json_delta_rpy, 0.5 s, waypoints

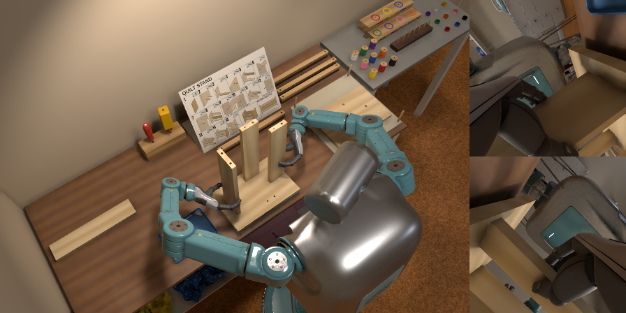R 432 -78 965, 0 100 0, -100 0 -1, 11, tips 18 34 124, 23 61 125, 5 60 124. L 430 157 968, 0 -96 -29, 100 0 0, 83, tips 21 1 125, 21 -98 126, 4 -97 125. Base. Camera -159 514 2397, 43 -28 -86, -58 -82 -2

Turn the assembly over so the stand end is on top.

{"right": {"position": {"x": 11.3, "y": -3.5, "z": 45.2}, "rotation": {"roll": 0.6, "pitch": -17.8, "yaw": 0.1}, "grip": 0.00, "thumb": {"thumb_x": 2.0, "thumb_y": 37.9, "thumb_z": -21.5}, "index": {"index_x": -3.9, "index_y": -29.1, "index_z": -15.0}, "middle": {"middle_x": 0.4, "middle_y": -12.4, "middle_z": -5.5}}, "left": {"position": {"x": 11.4, "y": -2.5, "z": 45.1}, "rotation": {"roll": -0.2, "pitch": -17.4, "yaw": -0.1}, "grip": 0.72, "thumb": {"thumb_x": -7.2, "thumb_y": -48.3, "thumb_z": -7.0}, "index": {"index_x": -0.9, "index_y": 30.5, "index_z": 1.1}, "middle": {"middle_x": 1.0, "middle_y": 15.9, "middle_z": 0.0}}, "base": {"forward": 0.0, "left": 0.1, "turn_left": 0.0}}
